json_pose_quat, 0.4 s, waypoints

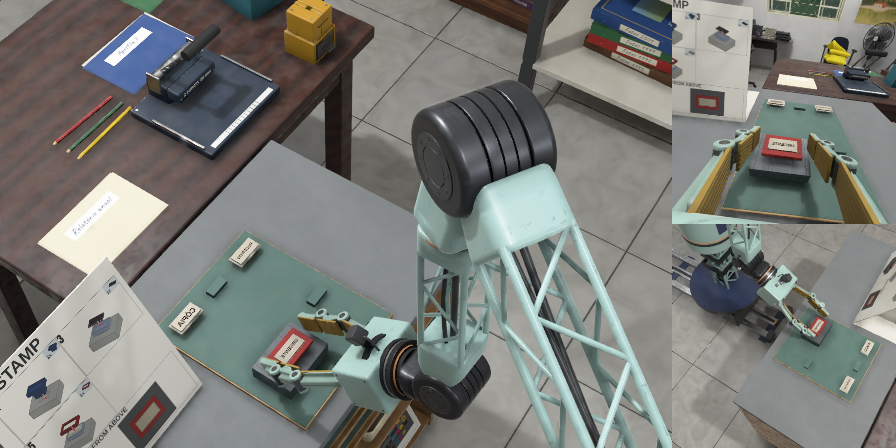R 785 -277 82, 84 0 -54, -1 -100 -1, 92. Camera 253 371 1538, 34 -49 -80, -83 -57 0
{"arm": {"position": [0.785, -0.277, 0.082], "rotation": [0.001, -0.879, 0.004, -0.477], "gripper": 0.092}}

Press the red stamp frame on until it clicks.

{"arm": {"position": [0.752, -0.277, 0.136], "rotation": [-0.002, -0.882, 0.004, -0.471]}}
